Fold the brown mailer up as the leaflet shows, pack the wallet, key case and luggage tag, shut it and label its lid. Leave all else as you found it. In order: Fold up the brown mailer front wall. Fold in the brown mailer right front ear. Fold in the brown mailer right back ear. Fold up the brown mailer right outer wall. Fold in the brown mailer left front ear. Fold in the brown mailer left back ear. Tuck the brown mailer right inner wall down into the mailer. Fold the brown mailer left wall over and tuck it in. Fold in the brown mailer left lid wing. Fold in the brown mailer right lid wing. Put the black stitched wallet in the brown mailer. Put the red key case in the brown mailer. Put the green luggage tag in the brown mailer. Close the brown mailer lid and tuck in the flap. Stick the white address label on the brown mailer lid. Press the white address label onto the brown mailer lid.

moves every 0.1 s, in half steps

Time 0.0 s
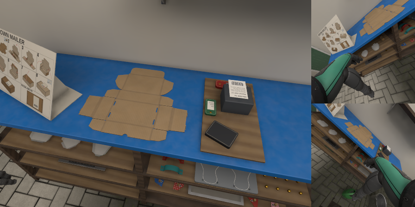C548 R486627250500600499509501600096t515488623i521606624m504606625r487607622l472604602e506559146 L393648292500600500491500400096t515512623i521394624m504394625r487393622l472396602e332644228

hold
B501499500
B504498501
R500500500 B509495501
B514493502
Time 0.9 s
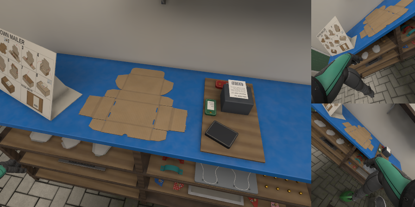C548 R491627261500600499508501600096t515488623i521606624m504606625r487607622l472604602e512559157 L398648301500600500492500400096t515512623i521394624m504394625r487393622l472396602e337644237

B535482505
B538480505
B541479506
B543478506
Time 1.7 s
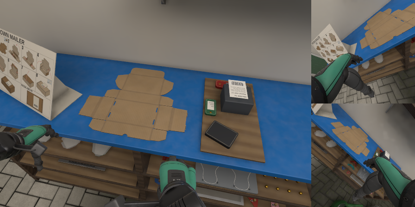C548 R506627294500600499505501600096t515488623i521606624m504606625r487607622l472604602e532559193 L412648331500600500495500400096t515512623i521394624m504394625r487393622l472396602e354644267

B548476507
B547476507
B546476507
B545477506
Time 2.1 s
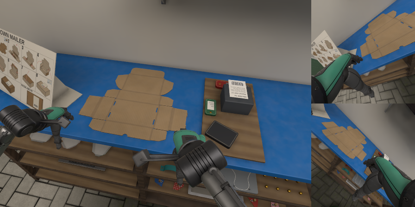C548 R515627315500600499503501600096t515488623i521606624m504606625r487607622l472604602e543559214 L420648350500600500497500400096t515512623i521394624m504394625r487393622l472396602e363644285

B543478506
B540479506
B537481505
B534483504
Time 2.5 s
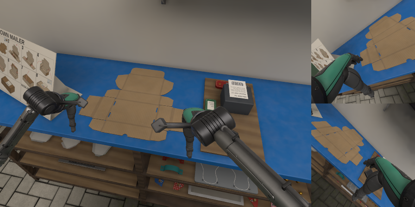C548 R523627335500600499501501600096t515488623i521606624m504606625r487607622l472604602e552559232 L427648369500600500499500400096t515512623i521394624m504394625r487393622l472396602e371644300

B530485504
B526486504
B522488504
B518491503
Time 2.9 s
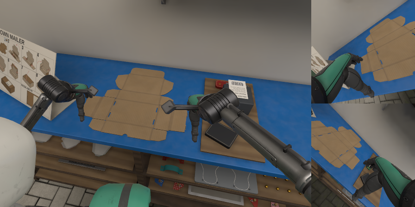C548 R528627346500600499500501600096t515488623i521606624m504606625r487607622l472604602e557559245 L431648379500600500499500400096t515512623i521394624m504394625r487393622l472396602e376644310

B513494502
B508496501
hold
hold
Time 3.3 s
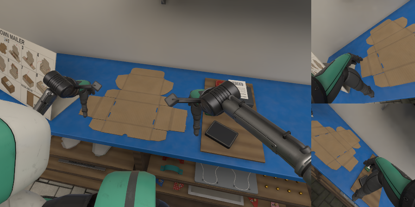C548 R529627351500600499499501600096t515488623i521606624m504606625r487607622l472604602e559559249 L433648384500600500500500400096t515512623i521394624m504394625r487393622l472396602e378644314

hold
hold
hold
hold
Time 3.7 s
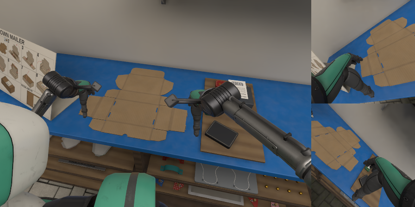C548 R529627351500600499499501600096t515488623i521606624m504606625r487607622l472604602e559559249 L433648383500600500500500400096t515512623i521394624m504394625r487393622l472396602e378644314

R500498500 L500496500
R500496498e497508495 Le502508508
Re492518492 Le506518515
Re489528490 Le507528521
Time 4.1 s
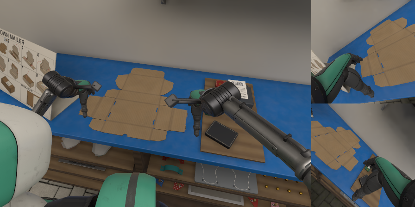C548 R529627350500600499499501600096t515488623i521606624m504606625r487607622l472604602e559560248 L433647383500600500500500400096t515512623i521394624m504394625r487393622l472396602e378646315

Re489532488 Le509528527
Re489532490 L500498500e509526527
R500498498e492530492 Le510524522
R500498500e495522495 L501498498
